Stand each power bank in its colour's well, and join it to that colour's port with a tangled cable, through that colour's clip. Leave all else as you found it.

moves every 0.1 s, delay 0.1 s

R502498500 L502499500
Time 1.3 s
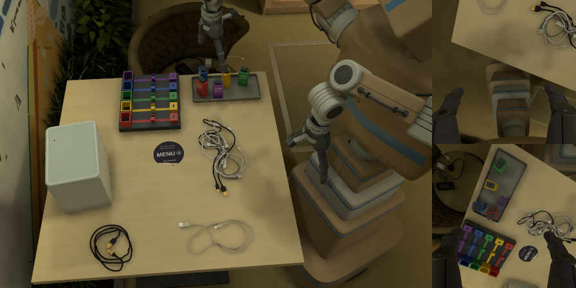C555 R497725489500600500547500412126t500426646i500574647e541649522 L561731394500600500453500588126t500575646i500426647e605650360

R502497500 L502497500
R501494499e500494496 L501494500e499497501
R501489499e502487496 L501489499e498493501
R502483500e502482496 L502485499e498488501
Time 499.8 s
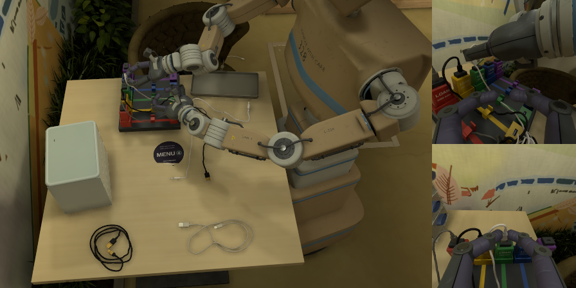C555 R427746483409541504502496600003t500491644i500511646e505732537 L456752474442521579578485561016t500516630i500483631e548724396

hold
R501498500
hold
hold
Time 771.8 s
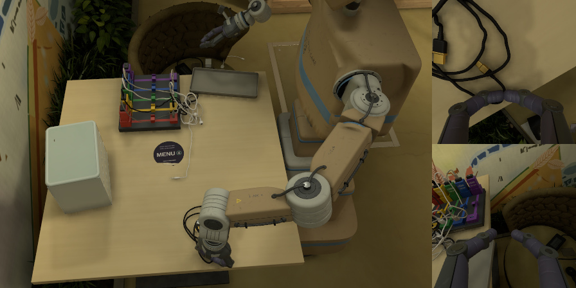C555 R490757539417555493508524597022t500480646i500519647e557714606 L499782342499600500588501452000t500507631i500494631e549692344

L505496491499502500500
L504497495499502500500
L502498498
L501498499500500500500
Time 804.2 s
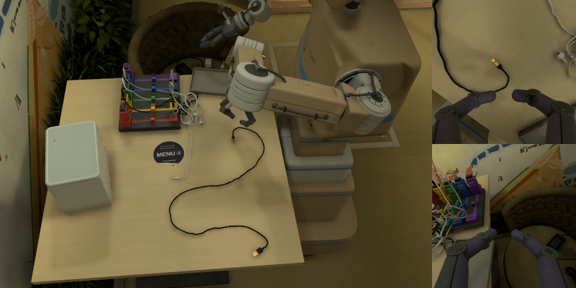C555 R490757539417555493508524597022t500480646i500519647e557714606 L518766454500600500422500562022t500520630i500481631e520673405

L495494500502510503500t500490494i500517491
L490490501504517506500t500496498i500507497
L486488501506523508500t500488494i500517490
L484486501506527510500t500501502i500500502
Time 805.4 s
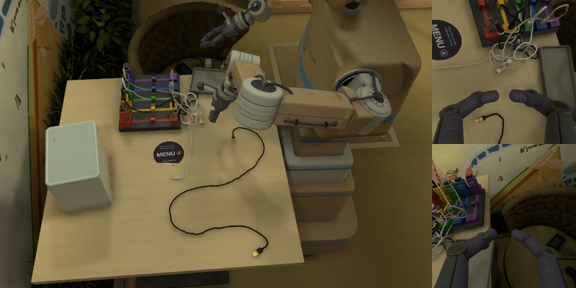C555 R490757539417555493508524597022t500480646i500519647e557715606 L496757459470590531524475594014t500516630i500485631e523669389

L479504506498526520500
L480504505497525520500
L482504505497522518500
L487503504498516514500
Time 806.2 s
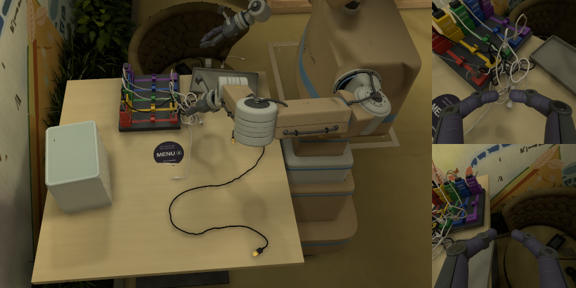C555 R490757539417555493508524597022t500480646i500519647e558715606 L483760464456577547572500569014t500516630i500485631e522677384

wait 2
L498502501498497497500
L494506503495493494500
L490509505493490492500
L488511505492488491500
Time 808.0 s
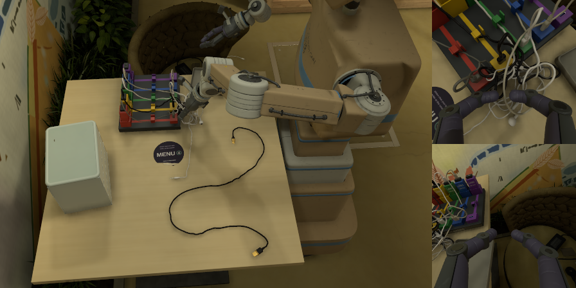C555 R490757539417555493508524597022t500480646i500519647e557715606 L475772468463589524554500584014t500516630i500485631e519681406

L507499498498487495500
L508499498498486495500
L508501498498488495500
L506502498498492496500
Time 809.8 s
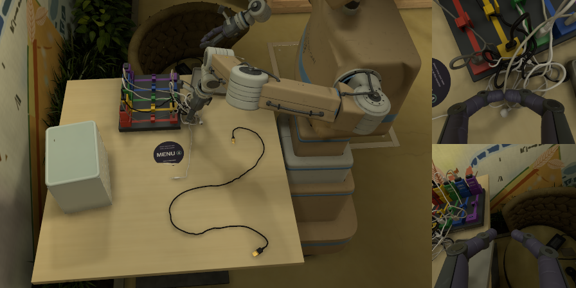C555 R490757539417555493508524597022t500480646i500519647e557715606 L479775467467594511532500595000t500508632i500493633e519683414

Lt500489492i500518487
Lt500483486i500527478
Lt500481485i500528476
Lt500483487i500526478
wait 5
L503497499
L506496498500501500500
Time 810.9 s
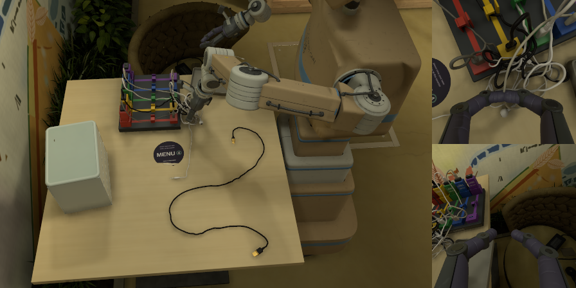C555 R490757539417555493508524597022t500480646i500519647e557715606 L479775467468594511532500595000t500506629i500496630e519683414

L509494497500502501500
L511492496500503501500
L513491495500504501500
L514491495500504501500
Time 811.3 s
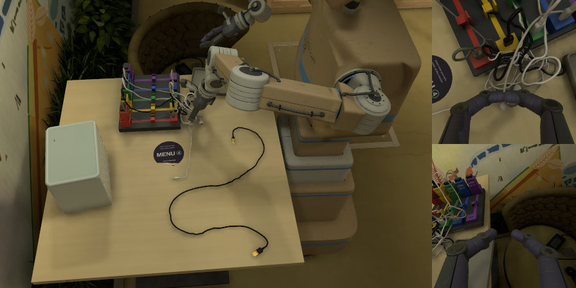C555 R490757539417555493508524597022t500480646i500519647e557715606 L482772466467594512535500594000t500506629i500496630e519681412

L515490495501504501500
L514490496501504500500
L513491496500504500500
L512492496500503501500
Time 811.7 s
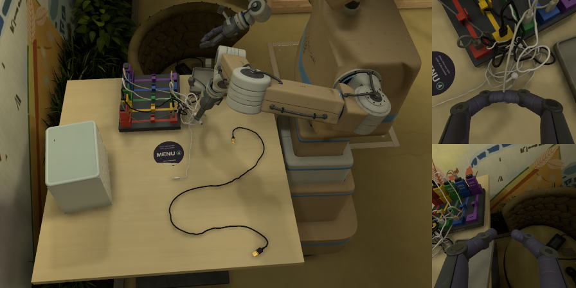C555 R490757539417555493508524597022t500480646i500519647e557715606 L487769464466593515540500592000t500506629i500496630e519678407

L510494496500502501500
L507495497500502500500
L504497498
L502498499
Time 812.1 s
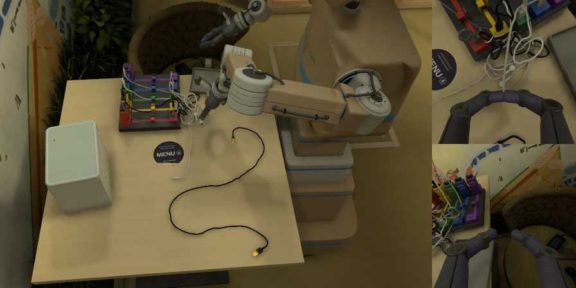C555 R490757539417555493508524597022t500480646i500519647e557715606 L491767463466593516544500590000t500506629i500496630e520675404

hold
hold
L501505499
L501511498
L500516498e498510503
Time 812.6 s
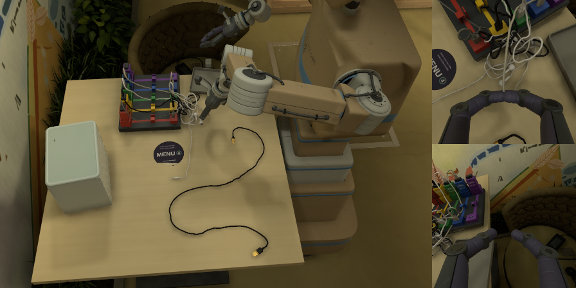C555 R490757539417555493508524597022t500480646i500519647e557715606 L492767463467593516545500590000t500506629i500496630e520676404

L500519498
L500517498
L500513498
L501506499
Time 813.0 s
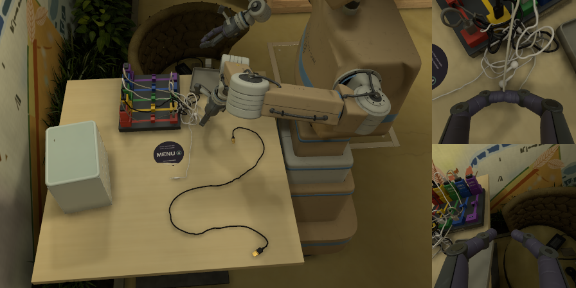C555 R490757539417555493508524597022t500480646i500519647e557715606 L491774462467593516544500590000t500506629i500496630e519681405

L502502499
hold
hold
Li500525479
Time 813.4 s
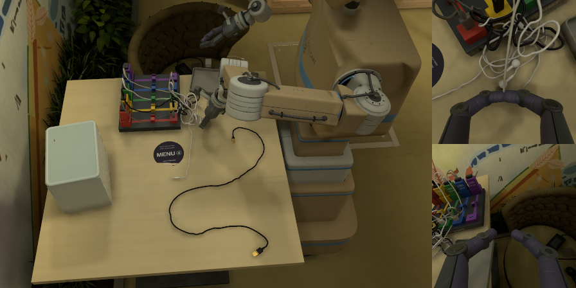C555 R490757539417555493508524597022t500480646i500519647e557715606 L491777462467593516544500590000t500506629i500496630e518682405

Lt500490492i500517486
Lt500504498i500499496
Lt500514501i500486500
Lt500515502i500483501
Lt500514502i500483502
Lt500505500i500492501
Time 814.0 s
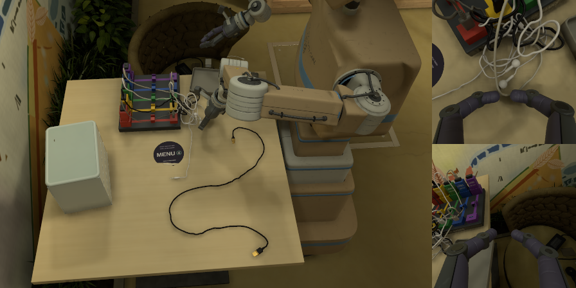C555 R490757539417555493508524597022t500480646i500519647e557715606 L491777462467593516544500590019t500519630i500484630e518682405

Lt500500499i500498501
Lt500498500
Li500502500
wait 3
L501497499
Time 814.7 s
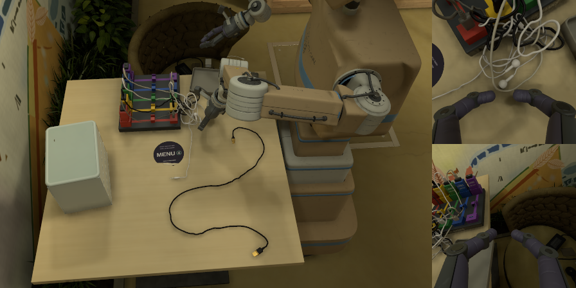C555 R490757539417555493508524597022t500480646i500519647e557715606 L491777462467593516544500590024t500521630i500480631e518682405

L502496499
L503493498
L504490497501501501500
L505483495501503502500
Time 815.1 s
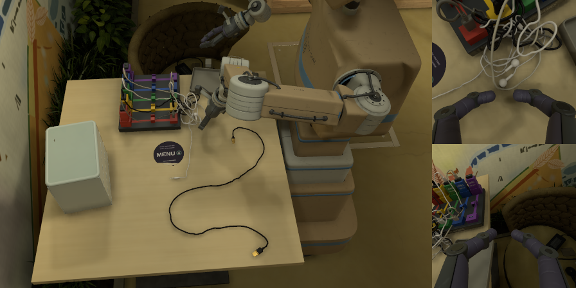C555 R490757539417555493508524597022t500480646i500519647e557715606 L492776462466593517545500589024t500521630i500480631e519681405

L506477493502505503500
L507473492503507504500
L507472491503508505500
L506477493502507504500
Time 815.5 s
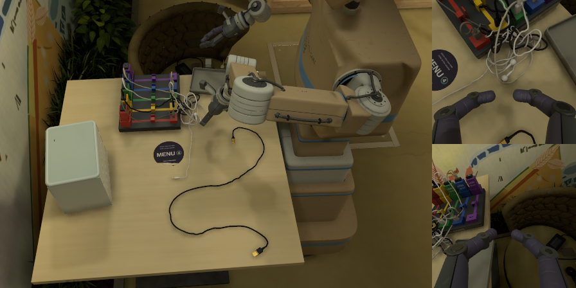C555 R490757539417555493508524597022t500480646i500519647e557715606 L494766459463590523552500585024t500521630i500480631e520675398

L504484495502505503500
hold
L501497499
hold
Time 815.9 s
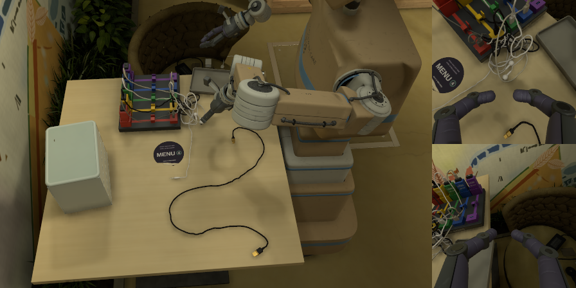C555 R490757539417555493508524597022t500480646i500519647e557715606 L495760458461588527557500582024t500521630i500480631e522671391

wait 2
Rt500492502i500508502
Rt500474505i500525505
Rt500457502i500543502
Rt500459498i500545497
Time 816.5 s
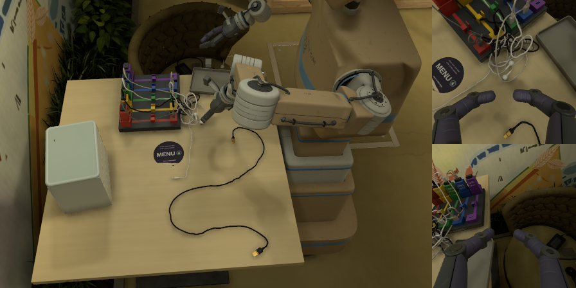C555 R490757539417555493508524597040t500471649i500528649e557715606 L495760458461588527557500582024t500521630i500480631e522671391

Rt500470495i500532495
hold
hold
hold
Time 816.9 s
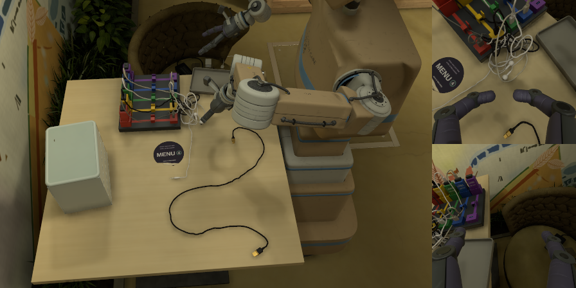C555 R490757539417555493508524597126t500427647i500572647e557715606 L495760458461588527557500582024t500521630i500480631e522671391

Rt500505500i500491500
Rt500514502i500478501
Rt500531506i500459502
Rt500534505i500456499
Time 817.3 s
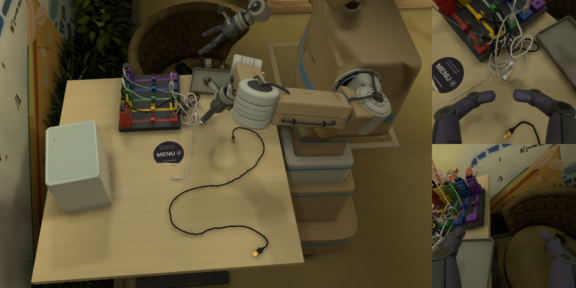C555 R490757539417555493508524597122t500429647i500568648e557715606 L495760458461588527557500582024t500521630i500480631e522671391

Rt500529502
Rt500518498
Rt500512496
Rt500511494
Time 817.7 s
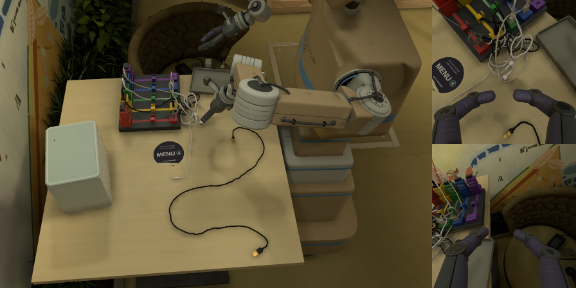C555 R490757539417555493508524597040t500466652i500523648e557715606 L495760458461588527557500582024t500521630i500480631e522671391

Rt500508496
hold
hold
hold
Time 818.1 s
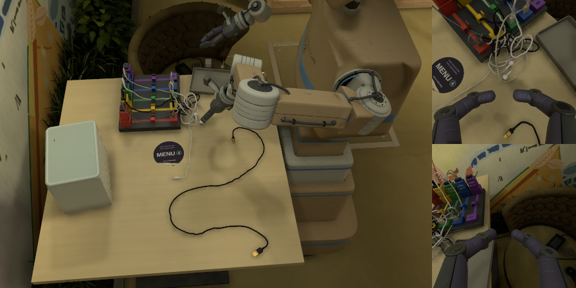C555 R490757539417555493508524597023t500480646i500520647e557715606 L495760458461588527557500582024t500521630i500480631e522671391

hold
R501498498
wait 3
R495498493495500500500t500488495i500513487 L501499496502496498500t500496500i500505500
R487497487490501500500t500489490i500512484e502517494 L501498493505491495500
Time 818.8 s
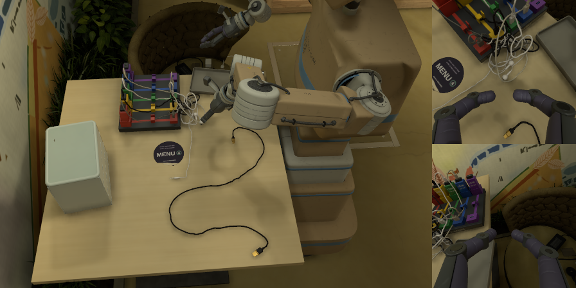C555 R490757539417555493508524597023t500480646i500520647e557715606 L495760458461588527557500582024t500521630i500480631e522671391

R481495476483501499500t500490485e498521490 L502498489508485491500t500496500
R480493465477500498500t500499489i500499494e491516487 L502497486511479488500t500499499i500503498
R487489455475497496500t500502494i500493498 L502496483513476487500t500493496i500512493
R497488449475494494500i500487499 L503496482514474485500t500499499i500505498
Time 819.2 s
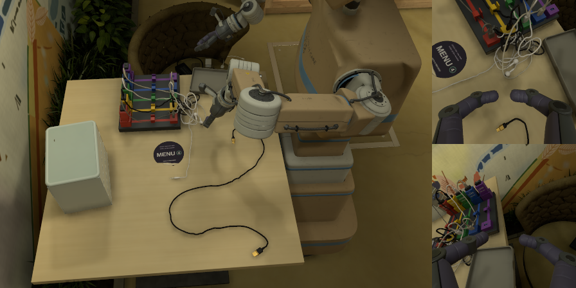C555 R483756529418553481509547588044t500469632i500529632e555721602 L495760454467590529537484592015t500517630i500485630e523673385

R507489447477493492500t500502498i500487499 L504495484514474484500t500494497i500510495
R514490447478492489500t500505499i500494500 L504495484513474484500t500502502i500494504e510506476
R518492446479491485500t500514500i500495500 L504495484513474484500i500493504e512505474
R520494446481492482500t500507498i500491496 L504494484513474484500
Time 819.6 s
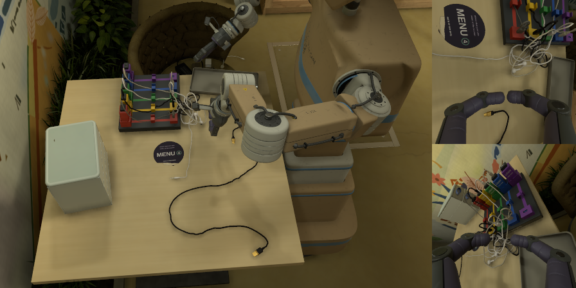C555 R484752506427550454509574567026t500473630i500516631e547725595 L496758447475590536493462592002t500512627i500493626e527676372

R521495446482494479500t500502500i500498500 L505494484513474484500
R520497447484496476500t500501500 L505493484513474483500
R519500448487498472500t500503501 L505493485513475483500
R519503450490500469500t500505500 L505493485513475483500
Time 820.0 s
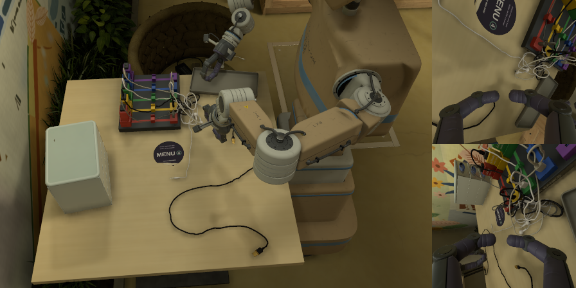C555 R492750481447553434529584546015t500481630i500512630e535725582 L498756440482588545448453572013t500515630i500486630e533679361

R520508456495503468500t500507496i500489494e473487456 L505493484513475482500
R521513462499506468500t500502500i500501500 L506493484513475481500
R521518469504509468500i500502501 L506493484513475481500
R521520475508511470500 L507494485512476481500
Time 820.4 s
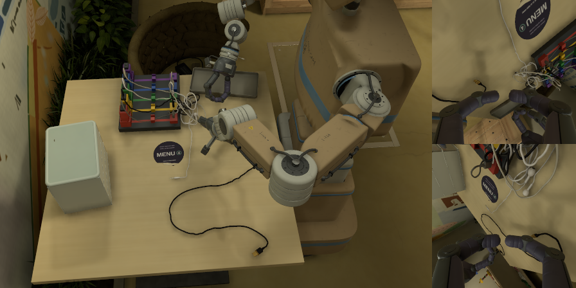C555 R500755461473565429567566535004t500487628i500508628e523722563 L500753433487582555415462536013t500515630i500485631e541684351

R522521480511513472500e489486455 L507494484512477481500
R522522485513515474500e490477458 L507495484512477480500
R519520490515517478500e492471460 L508496484512477480500
R516517494515517481500e495470463 L509497483512477479500
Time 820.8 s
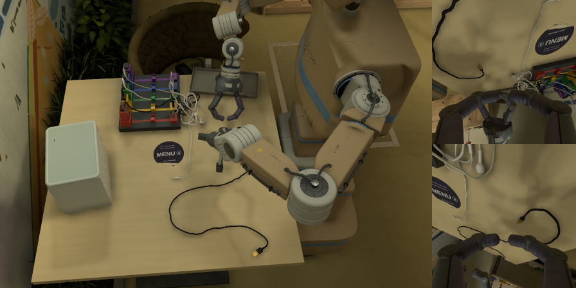C555 R510765451493582443593526526011t500486630i500513631e518715544 L502751426489575565401487497013t500515630i500485631e550688343

R512512497512513486500e499480472 L510498483512478479500
R508507499508509491500e501489480 L510498483513478478500
R505502500504505496500e501495490 L510498483513479478500
Re500497496 L511498483512479478500
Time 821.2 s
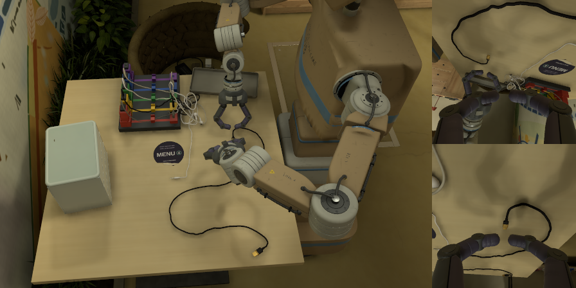C555 R515772449503591459600501508011t500486630i500513631e517707531 L506751418488566574410523464013t500515630i500485631e561691336

L512499483513479478500
L512499482514479477500
R501499501 L512498482514480477500
L512498483514481477500
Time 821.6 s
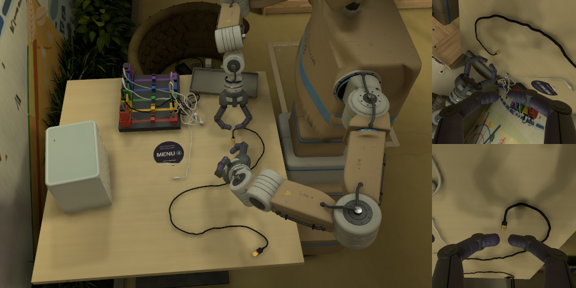C555 R515772449503591460600500506011t500486630i500513631e517706530 L510750409484556581439559447013t500515630i500485631e573694332

L513498483514481477500
L514498482514481477500
L514498483514483479500
L513499485514484481500
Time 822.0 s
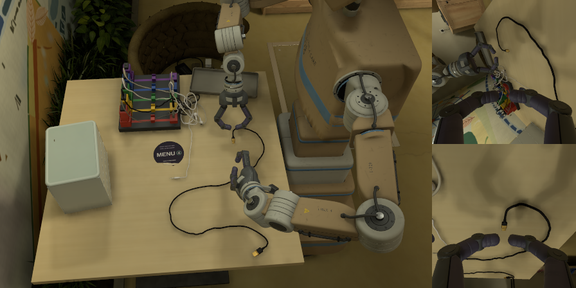C555 R515772449503591460600500507011t500486630i500513631e517706530 L515750401478546586481584450013t500515630i500485631e585694330

L510499489511488485500
L507498493508492490500
L504498498504496495500
hold
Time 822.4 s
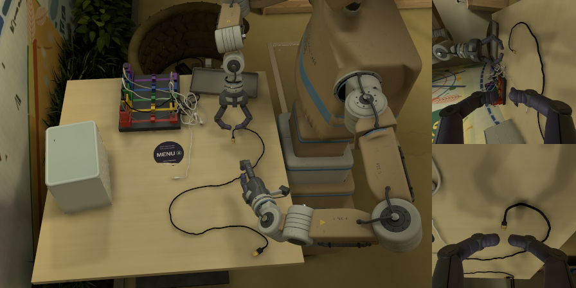C555 R515772449503591460600500507011t500486630i500513631e517706530 L519749396471538588510593464013t500515630i500485631e592693330

hold
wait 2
R501498502
L501498502
R501499502
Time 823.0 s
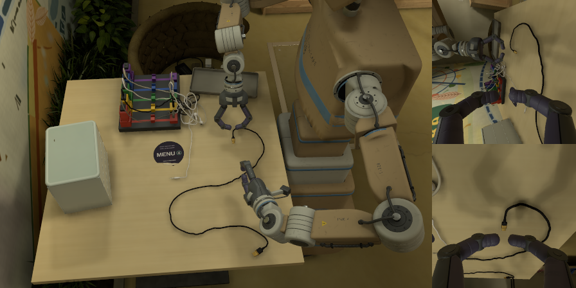C555 R515772450503591460600500507011t500486630i500513631e517706531 L519749396471537588512593465013t500515630i500485631e593693330

hold
hold
hold
R501504501500501500500t500502499i500498499
R501509502500502500500t500504498i500494497
